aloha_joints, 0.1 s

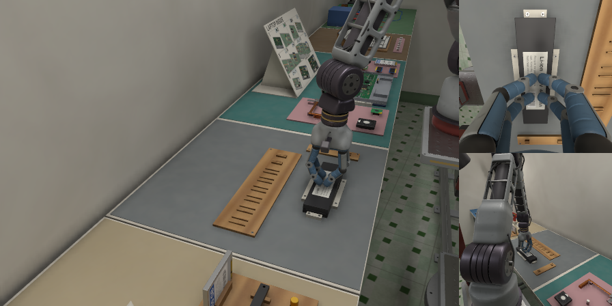R joints -49 34 120 0 26 48, 588 356 44, 0 0 -100, 100 3 0, 0, tips 19 -5 147, 18 11 147, -18 10 147, -18 -10 147. Torso joints 408. Base. Camera 459 1222 583, 36 -80 -49, -91 -41 0
[-0.862, 0.589, 2.101, 0.000, 0.449, 0.829, 0.00, 0.019, -0.005, 0.147, 0.018, 0.011, 0.147, -0.018, 0.010, 0.147, -0.018, -0.010, 0.147, 0.408, 0.000, 0.000, 0.000]

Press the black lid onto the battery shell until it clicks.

[-0.862, 0.597, 2.101, 0.000, 0.441, 0.829, 0.00, 0.019, -0.005, 0.147, 0.018, 0.005, 0.147, -0.018, 0.005, 0.147, -0.018, -0.005, 0.147, 0.408, 0.000, 0.000, 0.000]
